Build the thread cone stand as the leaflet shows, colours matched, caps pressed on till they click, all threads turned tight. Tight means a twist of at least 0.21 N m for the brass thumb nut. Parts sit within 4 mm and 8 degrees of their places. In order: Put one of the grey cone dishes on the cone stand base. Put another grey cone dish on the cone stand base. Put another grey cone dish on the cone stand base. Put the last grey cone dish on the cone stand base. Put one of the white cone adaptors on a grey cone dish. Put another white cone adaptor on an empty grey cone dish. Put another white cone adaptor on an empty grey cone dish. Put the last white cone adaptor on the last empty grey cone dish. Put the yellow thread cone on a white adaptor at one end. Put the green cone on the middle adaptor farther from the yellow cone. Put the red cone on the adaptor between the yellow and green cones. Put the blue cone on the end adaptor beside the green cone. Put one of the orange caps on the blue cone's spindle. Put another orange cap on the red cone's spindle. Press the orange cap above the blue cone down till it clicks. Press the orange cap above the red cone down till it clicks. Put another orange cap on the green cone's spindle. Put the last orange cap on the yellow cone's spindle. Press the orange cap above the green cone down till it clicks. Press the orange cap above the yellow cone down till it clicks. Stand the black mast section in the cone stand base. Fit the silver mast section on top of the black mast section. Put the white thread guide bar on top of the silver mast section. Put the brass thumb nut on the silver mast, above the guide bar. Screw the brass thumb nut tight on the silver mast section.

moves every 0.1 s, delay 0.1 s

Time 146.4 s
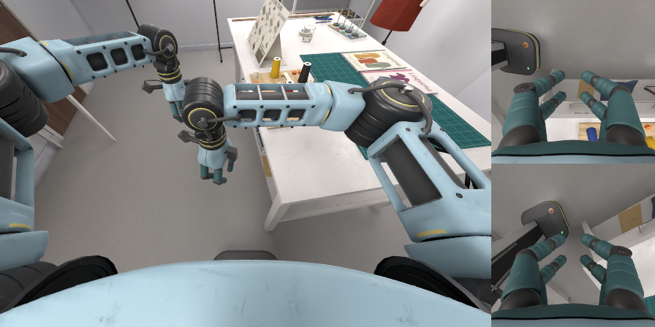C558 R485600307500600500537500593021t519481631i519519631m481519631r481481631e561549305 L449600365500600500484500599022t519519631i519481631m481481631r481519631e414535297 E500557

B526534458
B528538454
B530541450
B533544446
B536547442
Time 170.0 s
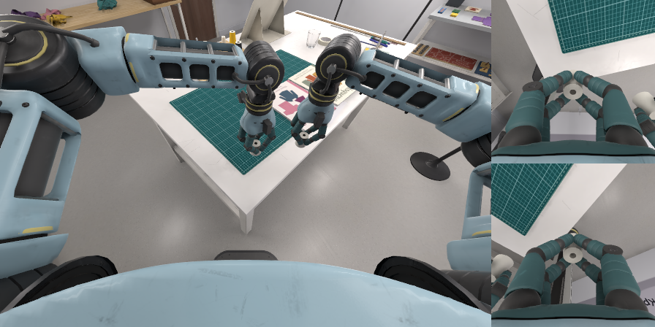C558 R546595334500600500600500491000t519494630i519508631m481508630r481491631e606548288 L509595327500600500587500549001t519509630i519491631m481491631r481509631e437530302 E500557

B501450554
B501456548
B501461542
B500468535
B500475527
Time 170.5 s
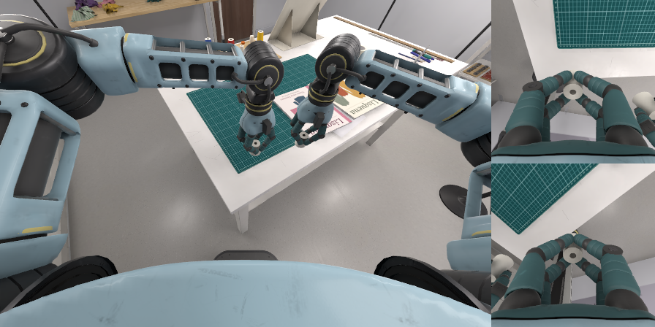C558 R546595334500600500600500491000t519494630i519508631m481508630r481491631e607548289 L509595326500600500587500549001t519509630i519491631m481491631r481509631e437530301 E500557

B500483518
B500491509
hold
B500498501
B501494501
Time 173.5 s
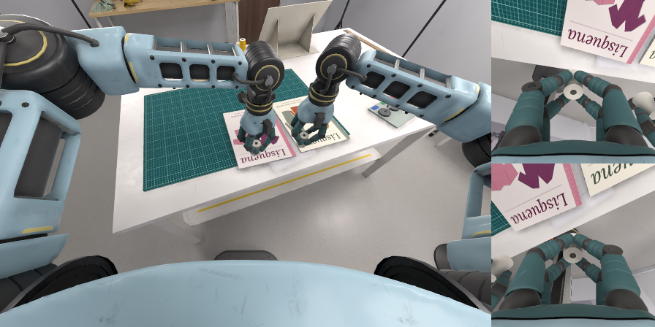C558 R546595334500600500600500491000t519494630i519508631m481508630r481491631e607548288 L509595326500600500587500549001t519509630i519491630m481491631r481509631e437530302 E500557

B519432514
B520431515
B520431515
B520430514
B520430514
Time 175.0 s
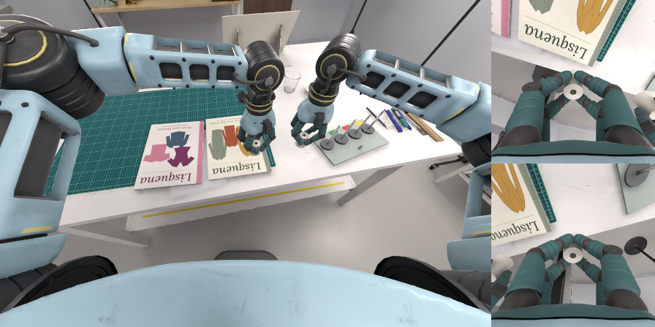C558 R546595334500600500600500491000t519494630i519508631m481508630r481491631e607548288 L509595326500600500587500549001t519509630i519491630m481491631r481509631e437530302 E500557

B518436514
B518437513
B517438513
B517440512
B517442512
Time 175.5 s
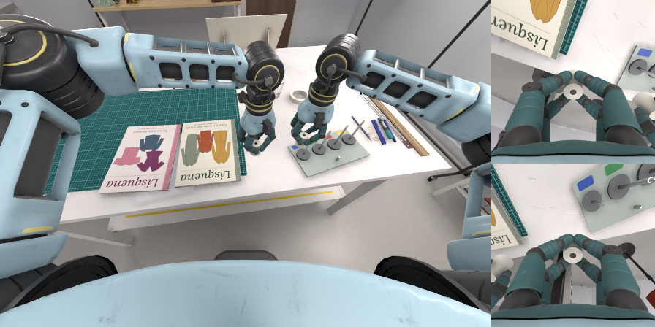C558 R546595334500600500600500491000t519494630i519508631m481508630r481491631e607548288 L509595326500600500587500549001t519509630i519491630m481491631r481509631e437530302 E500557

B516444512
B515446512
B515448511
B514450510
B513452509
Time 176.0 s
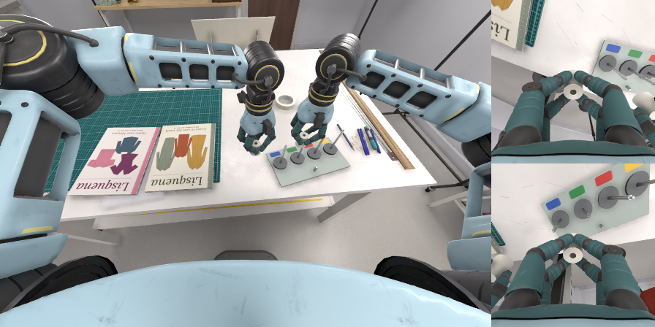C558 R546595334500600500600500491000t519494630i519508631m481508630r481491631e606548288 L509595326500600500587500549001t519509630i519491630m481491631r481509631e437530302 E500557

B513455509
B512458509
B511460509
B510463508
B510466507
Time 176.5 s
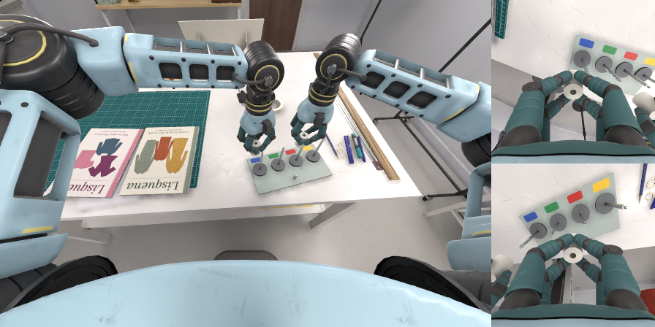C558 R546595334500600500600500491000t519494630i519508631m481508630r481491631e608548288 L509595326500600500587500549001t519509630i519491630m481491631r481509631e439530302 E500557

B509469506
B508471506
Lt499497499i501506498m501508496r501493497 B507474505
B506478505
B505481504
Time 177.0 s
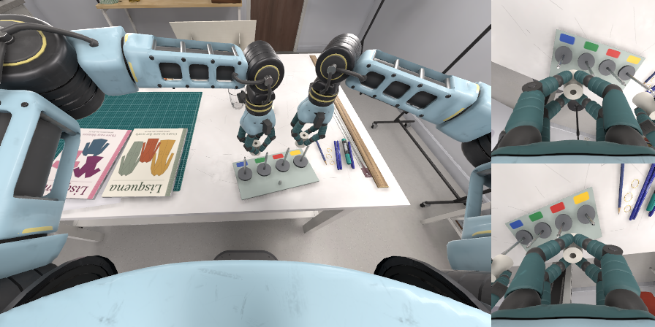C558 R546595334500600500600500491000t519494630i519508631m481508630r481491631e606548288 L509595326500600500587500549001t519509630i519491630m481491631r481509631e437530302 E500557

B505484503
B504487502
B503491502
B501494502
hold
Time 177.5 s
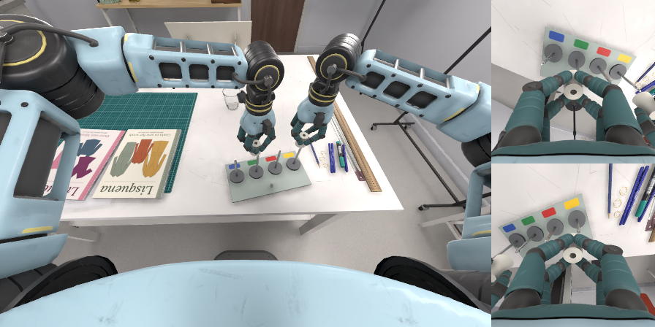C558 R546595334500600500600500491000t519494630i519508631m481508630r481491631e606548287 L509595326500600500587500549002t518509631i519491631m481491630r481509631e437530302 E500557

hold
hold
hold
hold
hold
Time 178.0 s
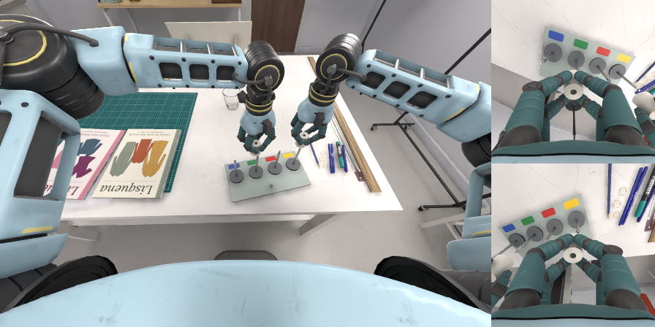C558 R546595334500600500600500491000t519494630i519508631m481508630r481491631e607548288 L510595326500600500587500549002t518509631i519491631m481491630r481509631e438530302 E500557

hold
hold
R504501503500499501500 L503502500501499499500
R508504506499498501500 L506504502501498499500i501506498m501507497r501493497
R508505506499498501500 L506506502
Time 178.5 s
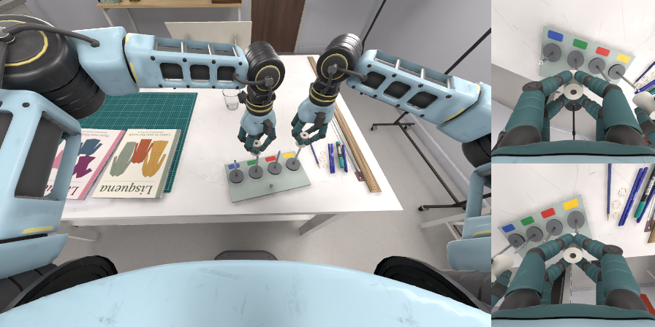C558 R547595335499600500600501492000t519494630i519508631m481508630r481491631e607548288 L510596327500600501587499549002t518509631i519491631m481491630r481509631e438530302 E500557

R505506503 L504506501
R501509500 L501509500
R499513499 L499512499
R498515498 L498514499
R499516499 L499516499
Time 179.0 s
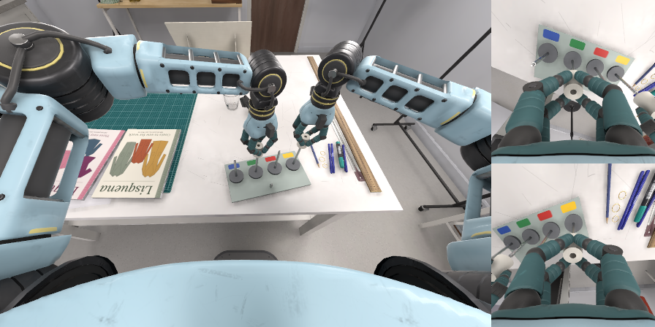C558 R549600336499600499600501493000t519494630i519508631m481508630r481491631e607550287 L512600327501600501586499550001t518509631i519491631m481491630r481509631e439532303 E500557

R499517499 L499518499
R499521499 L499522499
R499533499 L499533499
R499544499 L499545498
R499551498 L499551499
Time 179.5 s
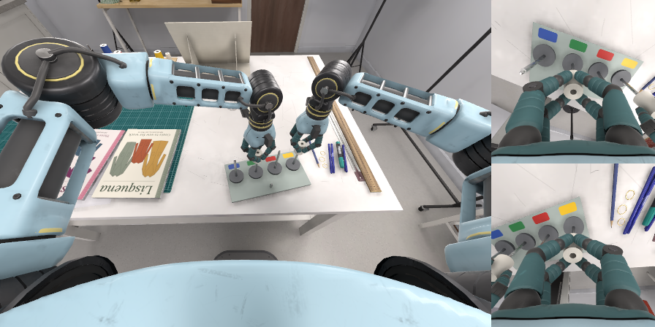C558 R549610336499600499600501493000t519494630i519508631m481508630r481491631e607553287 L512610327500600501586499551001t518509631i519491631m481491630r481509631e440536304 E500557

R499549499 L499549499
R500539498 L499538498
R500527499 L498527498t500497499i501504498m501505498r501494498
R499515498t499501499i500496498m500496498r500504498 L499515499t500499499i500501499m500502499r500498499
Rt499495501i500503500m500503500r500498500 L499507499t500501500i500499500m500499500r500501500
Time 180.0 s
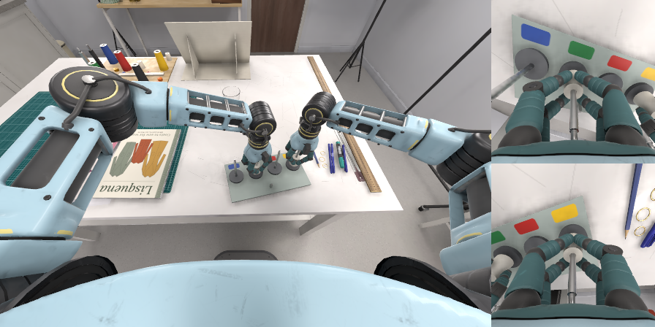C558 R549628336499600499600501493000t519494630i519508631m481508630r481491631e606561287 L511628327501600501586499550002t519509631i519491631m481491631r481510631e443546305 E500557

R499501499t499491501i500507500m500507501r500493500 Lt500503500i500497500m500497500r500503500
Rt499491501i500508500m500508501r500493500 Lt500505500i500495500m500495500r500505500
Rt500492500i500508500m500508500r500493500
Rt500496500m500505500
Rt500499500i500502500m500501500r500499500 Lt500502500i500498500
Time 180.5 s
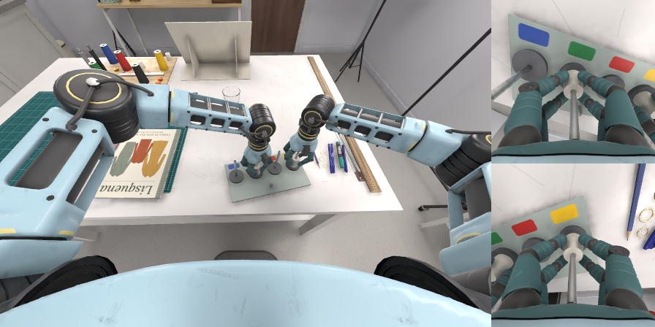C558 R549628336499600499600501493018t519483631i519517631m481517631r481484631e606561287 L512629327501600501586499550012t519514631i519486631m481486631r481515631e443546305 E500557

Rt500501500i500499500 Li500498500m500499500r500501500
hold
Rm500499500
Lm500499500r500501500
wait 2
L499489499
R499497499 L499476499
R499487499 L499457499
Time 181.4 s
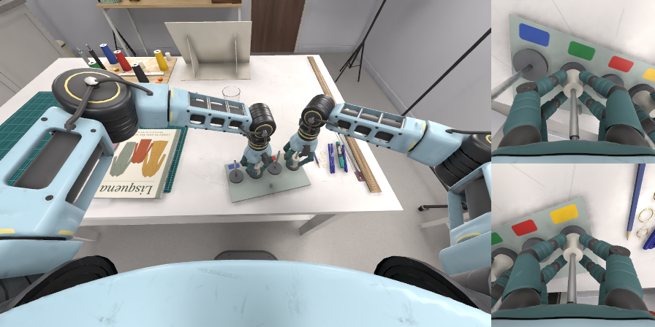C558 R549628336499600499600501493016t518484631i519516631m481516631r481484631e606561287 L512627327501600501586499550015t519516631i519484631m481484631r481516631e443546305 E500557

R499472498 L497444498t500503500i500497500m500497500r500503500
R498452498 L490435495
R495436498t500497500i500503500m500503500r500497500e500475503 L481434490e477466491
R482429498500498500500 L464445482499504500500e461469487
R466432496500495499500 L449460475499508500500
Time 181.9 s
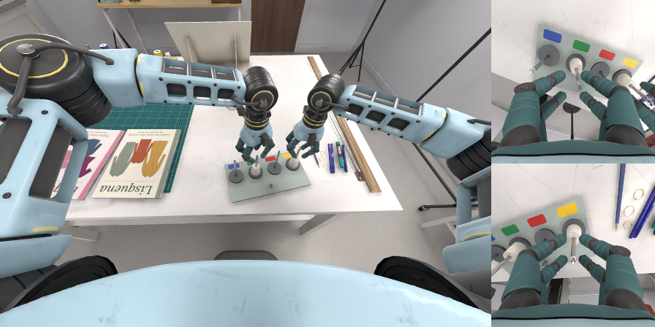C558 R548612336498600500600501493018t518482631i519517631m481517631r481483631e607556287 L508603326501600502586498550021t519518631i519481631m481481631r481519631e437534303 E500557

R445450494500491499500 L438478469499511501500
R429469493500487499500 L432490467499511501500
R420486493500486499500 L431498466499511501500
R420496492500486499500 L435502468498510501500
R437508493501489500500 L451511475498508501500
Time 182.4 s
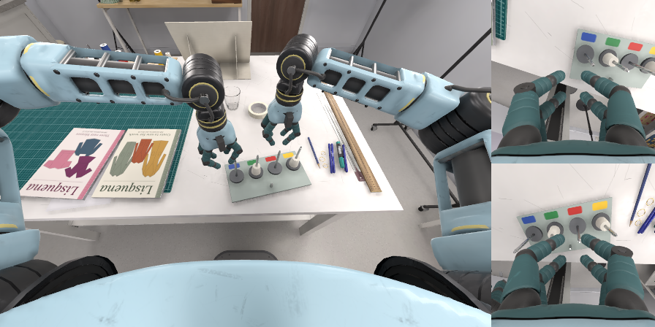C558 R524595334500600499600500508022t518481631i519519631m481519631r481481631e593548297 L483595314501600501593498537021t519519631i519481631m481481631r481519631e412528294 E500557

R459517494501493500500 L469517483
R481517497 L486516491
hold
L500503498500501501500
hold
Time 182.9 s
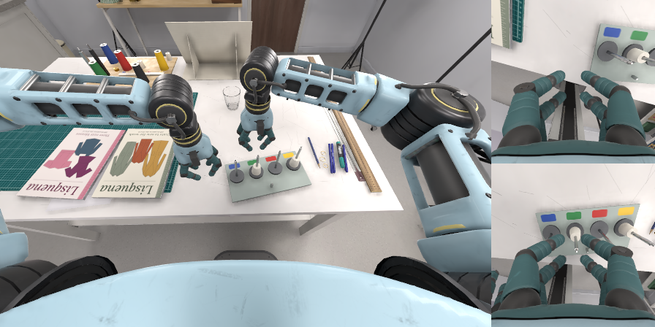C558 R510600333501600500599499516022t518481631i519519631m481519631r481481631e579550303 L472600308501600500595499532021t519519631i519481631m481481631r481519631e399532286 E500557

L500500498
hold
hold
hold
R502500499 L502500499
hold
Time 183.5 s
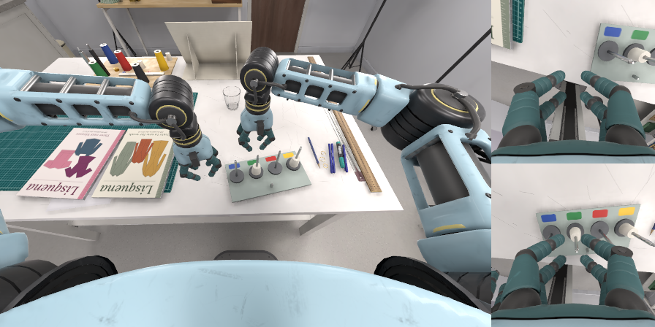C558 R510600333501600500599499516022t518481631i519519631m481519631r481481631e580550303 L472600308501600500595499531021t519519631i519481631m481481631r481519631e400532287 E500557

hold
L501499499
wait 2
B500501500
B499503499
B497506498
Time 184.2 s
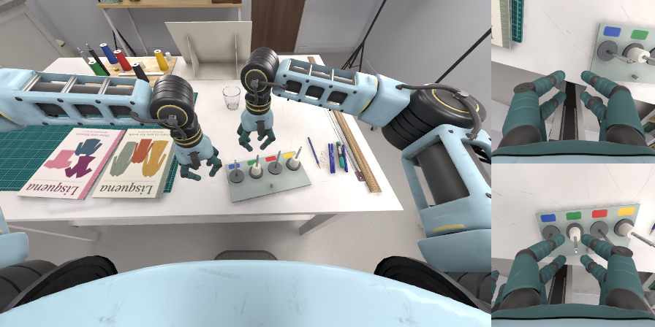C558 R510600333500600500599500516022t518481631i519519631m481519631r481481631e580550303 L472600308501600500595500531021t519519631i519481631m481481631r481519631e400532287 E500557

B495509496
B494513495
B493516494
B492520494
B490523492
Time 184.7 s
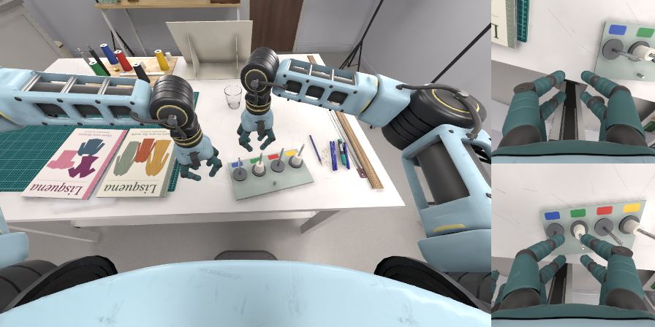C558 R510600333500600500599500516022t518481631i519519631m481519631r481481631e579550303 L472600308500600500595500531021t519519631i519481631m481481631r481519631e399532287 E500557

B489526491
B487528490
B486531489
B485534488
B484538487
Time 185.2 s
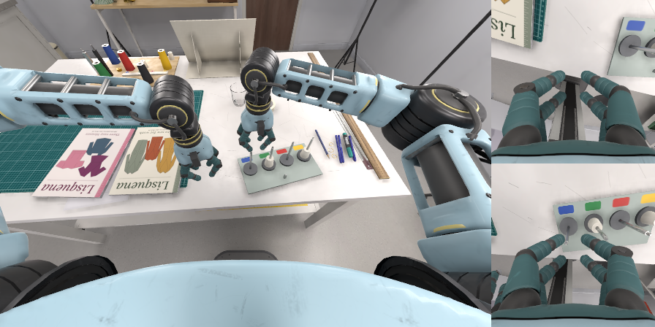C558 R510600333500600500599500516022t518481631i519519631m481519631r481481631e580550302 L472600308500600500595500531021t519519631i519481631m481481631r481519631e400532287 E500557

B482541485
B481543484
B481545484
B480548483
B478551482
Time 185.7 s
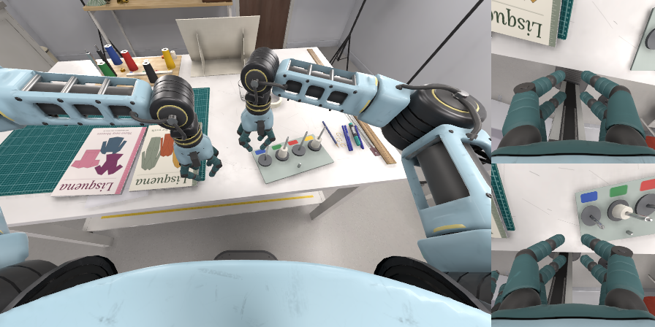C558 R510600333500600500599500516022t518481631i519519631m481519631r481481631e580550303 L472600308500600500595500531021t519519631i519481631m481481631r481519631e400532287 E500557

B477553481
B476555481
B476557480
B475560479
L500500500 B474561478
